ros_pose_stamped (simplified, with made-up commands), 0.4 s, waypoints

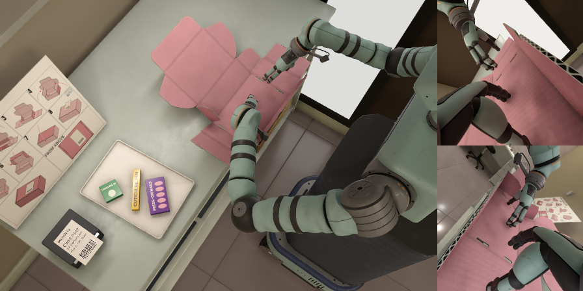R 463 -147 864, 20 -1 -98, 31 95 5, 70, tips 13 -1 105, 18 79 106, 4 83 105. L 472 28 832, 22 2 -98, -25 97 -4, 81, tips 13 13 102, 17 -86 105, 4 -89 106. Base. Camera 171 651 2162, 21 -33 -92, -81 -58 2
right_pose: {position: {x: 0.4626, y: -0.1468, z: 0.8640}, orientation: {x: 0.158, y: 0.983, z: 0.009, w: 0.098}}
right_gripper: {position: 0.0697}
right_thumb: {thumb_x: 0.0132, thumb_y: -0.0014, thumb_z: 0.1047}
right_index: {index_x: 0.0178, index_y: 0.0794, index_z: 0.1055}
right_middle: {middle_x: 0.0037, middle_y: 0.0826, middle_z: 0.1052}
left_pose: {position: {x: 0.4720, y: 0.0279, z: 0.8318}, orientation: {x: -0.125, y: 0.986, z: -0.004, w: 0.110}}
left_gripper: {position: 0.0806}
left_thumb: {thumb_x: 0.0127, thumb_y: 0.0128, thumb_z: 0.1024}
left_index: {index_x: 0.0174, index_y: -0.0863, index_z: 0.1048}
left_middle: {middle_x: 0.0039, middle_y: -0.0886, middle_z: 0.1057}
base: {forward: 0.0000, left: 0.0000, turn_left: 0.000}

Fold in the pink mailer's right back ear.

right_pose: {position: {x: 0.4777, y: -0.1982, z: 0.8767}, orientation: {x: 0.383, y: 0.913, z: 0.032, w: -0.134}}
right_gripper: {position: 0.0703}
right_thumb: {thumb_x: 0.0127, thumb_y: -0.0025, thumb_z: 0.1048}
right_index: {index_x: 0.0178, index_y: 0.0807, index_z: 0.1057}
right_middle: {middle_x: 0.0037, middle_y: 0.0808, middle_z: 0.1052}
left_pose: {position: {x: 0.4726, y: 0.0296, z: 0.8185}, orientation: {x: -0.129, y: 0.986, z: -0.003, w: 0.107}}
left_gripper: {position: 0.0729}
left_thumb: {thumb_x: 0.0218, thumb_y: -0.0047, thumb_z: 0.1069}
left_index: {index_x: 0.0173, index_y: -0.0744, index_z: 0.1076}
left_middle: {middle_x: 0.0036, middle_y: -0.0889, middle_z: 0.1059}
base: {forward: 0.0002, left: 0.0000, turn_left: 0.000}
